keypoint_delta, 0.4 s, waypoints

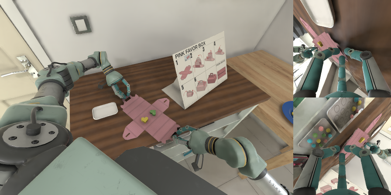R 142 561 257, -54 67 51, -49 -74 46, 14, tips 0 -15 146, 13 7 147, -13 8 146. L -124 565 508, 51 71 -48, -51 71 49, 14, tips 0 15 147, 13 -8 147, -13 -8 146. Base. Head 33 49. Camera 590, 0 75 66, 100 0 0

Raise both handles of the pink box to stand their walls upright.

R495502505502502499498495503t500501500i500500500m500501500 L503503497504496496507487494t500500500i500500500m500500500 B500500500
